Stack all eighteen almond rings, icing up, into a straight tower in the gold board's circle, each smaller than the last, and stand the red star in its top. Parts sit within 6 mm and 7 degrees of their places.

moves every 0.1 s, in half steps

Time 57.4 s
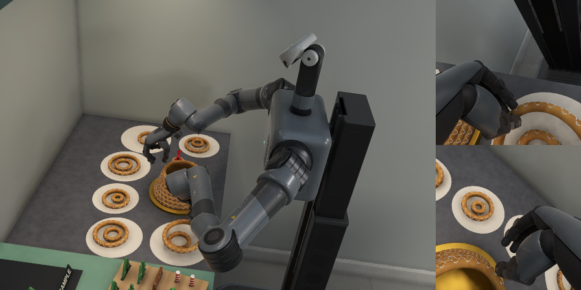C535 R470773611515599499402515510025t517526624i525567624m506568624r487540567e544745678 L511792555492599493430489429007t518472623i524448623m506450624r487460560e523727461

R419500556499506502500 L498410541t502472489i499510495m500513492r500499498e461474523
R417518558501508504500 L495414555e454480534
R415526557501508504500 L494420565e447488548
R417534556501508504500 L496432574r500499498e445498562
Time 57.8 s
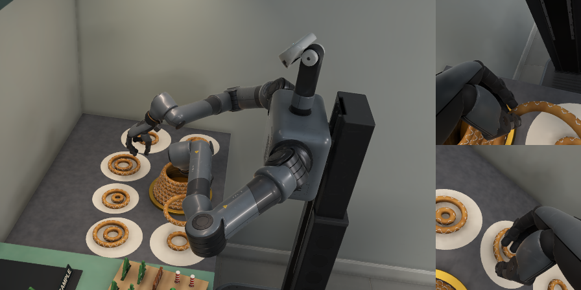C535 R452777624514599498402514515025t517526624i525567624m506568625r487540567e541742677 L511774568491599491430487430006t518472623i524448623m506450624r487459558e514723468

R417538556500508506500 L496444585e443502576
R422542555502508507500 L494460592e444502585
R422540555503508505500 L494476601e449506595
R419540556501508504500 L493488603e457504598
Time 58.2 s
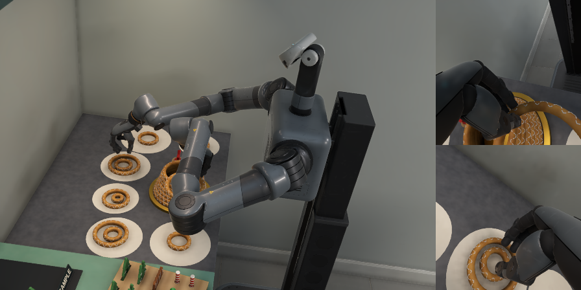C535 R434785636511599498403511521025t517526624i525567624m506568625r487540567e536742674 L510767588491599490430487430006t518472623i524448623m506450624r487458556e502723487

R425542552500508506500 L493496603
R436544543503506505500 L493500603
R452542531503504505500 L495504597
R471540520 L496508585t501473490i499510496r500499500
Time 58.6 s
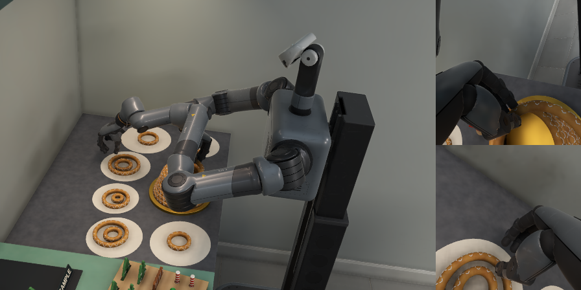C535 R422794644508600498404509525025t517526624i525567624m506568625r487540567e529742667 L508767609492599490430487430006t518472623i524448623m506450624r487458556e496724508

R486532510 L497514568
L497522543
R501502498 L497522522
L498512506
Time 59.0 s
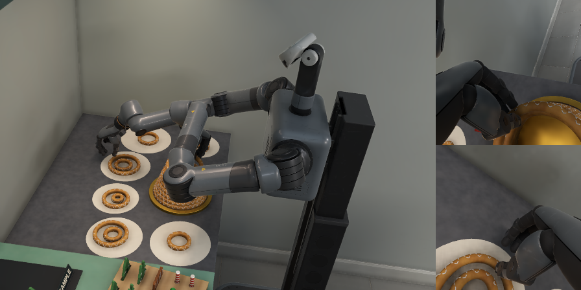C535 R421797645508600498403508525025t517526624i525567624m506568625r487540567e528743666 L508771618491599490430487430006t518472623i524448624m506450624r486457556e496725519

hold
L501500498502500501500
hold
R498506499 L499502502499500502500t500472490
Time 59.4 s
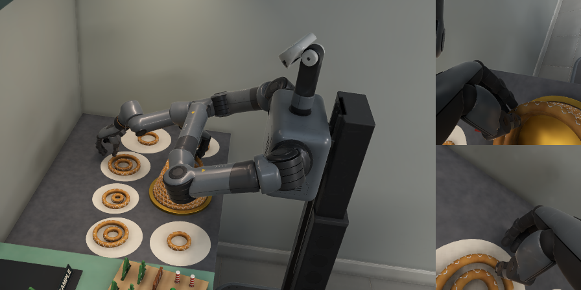C535 R421797645507600498403508525025t517526624i525567624m506568625r487540567e528743666 L508771618491599491430487430006t518472623i524448624m506450624r486457556e496725518

R497516497500502500500 L497506503497500503500
R497522497 L496514505497500503500
R498522499 L494518506497500503500t500475491i499508497m500512493
R502520501 L494520505497500503500t499480493i500505498m500510495
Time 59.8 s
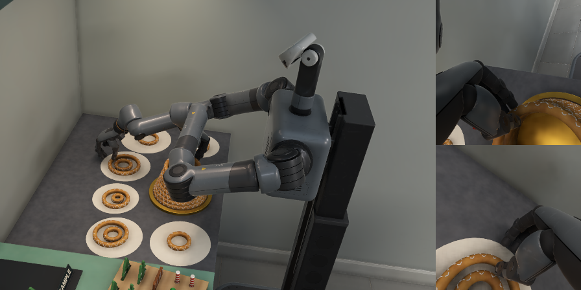C535 R420801644508600498404508526025t517526624i525567624m506568625r487540567e528744664 L506774619489599489430484430007t517472623i524448624m506449624r486457556e496725520

R505518497 L499520502
R505516497 L502518501
R504514499 L501512498
R503512499 L500506500
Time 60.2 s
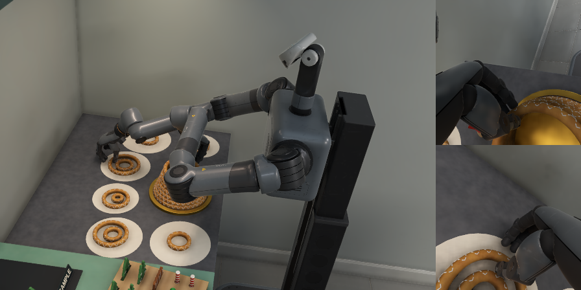C535 R421804644507600498404507526025t517526624i525567624m506568625r487540567e528745663 L506778619488599488430484430007t517472623i524448624m506449625r486457556e497727521

L500502500
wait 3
Ri500501501
hold
L498500499
hold
hold
Ri500502500
hold
Rt500505500i500495500m500495500 Lt500490497i500503499m500506497
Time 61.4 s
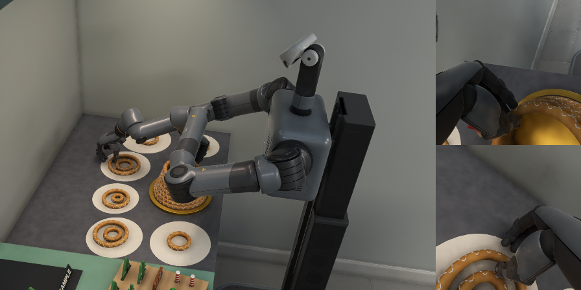C535 R421804644507600498404507526025t517526624i525567624m506567625r487540567e529746663 L506778619488599489430483430007t517472623i524448624m506449625r486457556e497727521

Ri500496500 Lt501500500i500501500m500501500
Rt500505500i500495500m500495500 Lt500501500i500499500m500499500
Rt500505500i499494500m500495500 Lt500501500i500498500m500498500
R504508499t500504500m500495500 Lt499501500i500497500m500498500
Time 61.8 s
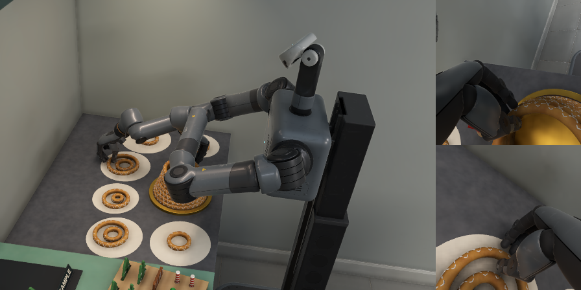C535 R421804644507600498404507526015t517531624i525563625m506561625r487540567e529746663 L506778619488599489430483430011t517474623i524446624m506447625r486457556e497727521

Rt500505500i499494500m500495500 Lt500502500i500497500m500497500
R504508501t500500499i499493500m500499500 Lt500506499i501489500m500488499r500501504
Ri499492499 Lt500504500i501489500m500487499r500501505
Rt500503499i500496498m500498499 Lt500501500r500501505
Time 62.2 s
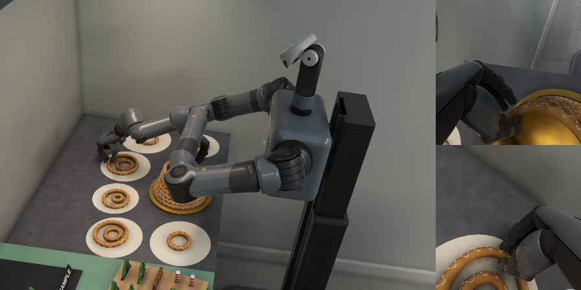C535 R421804644506600498404507526010t516532623i524558626m506559625r487540567e529746663 L506778619488599489430483430025t517478623i525437624m506437624r487458560e497727521

Rt502515496i499493497m500493497r500500499 Lt500497500r500501505
Rt503525492i499489496m500489495r500500497 Lt500496500i500498500r500501505
Rt504530488i499485494m500487493 Lr500501504
R502500501r500500497 L500494500
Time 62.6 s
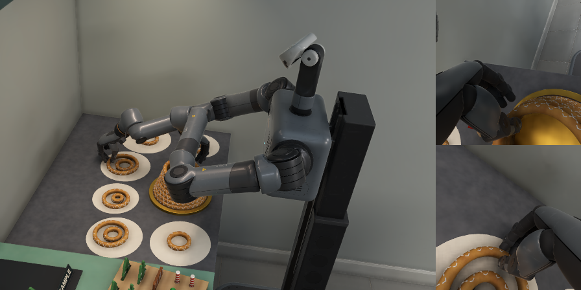C535 R421804644507600498404507526006t516535623i524558625m506558624r487540564e529746663 L506778619488599489430483430026t517475623i525433624m506433624r487459566e497727521

R502488501i499484493m500486493r500500497 L498482499
R500466500499500497500t504527488r500500497e496482513 L491468495500498500500
R500442500499500496500r500500497 L480458483500494500500
R500420500499498496500 L463462465500490500500
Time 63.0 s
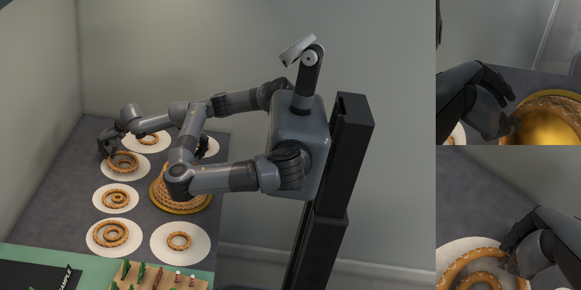C535 R421798644509600498404509526005t516535623i524557625m506557624r487540561e528743665 L504772618488599488432483429026t517475623i525432624m506433624r487460566e496724519

R501406498499498496500r500501497 L442480444501484498500
R512402487499492496500 L425492432501478498500
R535416467499480497500 L420498429501474498500e505492430
R557432453500472500500t504528488i499486495r500501498 L420500429503472499500e509492432
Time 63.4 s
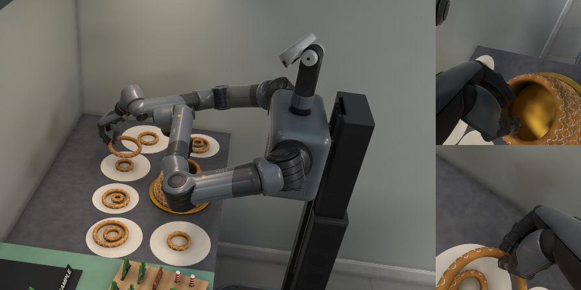C535 R424779641511599498402511519005t516535623i524557625m506557624r487541558e528737670 L490769604491599488443485419026t517475623i525432624m506433624r487460566e496723506

R569452446501466498500 L423502430503470499500e512494435
R572462443499462497500 L422506429503468499500
R567470448499462497500 L422514429503468499500
R562472448499462497500e524488524 L421522431503468499500
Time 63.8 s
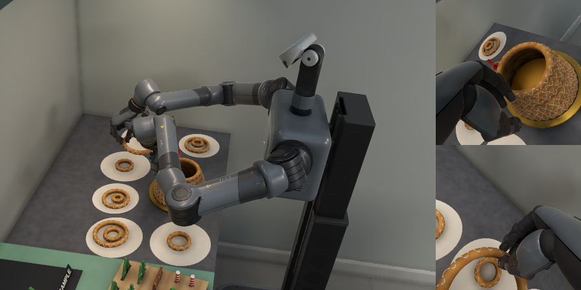C535 R439769630511599501401511493005t516535623i524557625m506557624r486542556e535736677 L473770590495599489463488408026t517475623i525432624m506433624r487460566e499723492

R560476450499462497500 L423532432503468499500
R559478452500462500500 L428540435502468501500
R561484452500462500500 L430548436502468501500
R559486452499464497500 L433552439502470501500
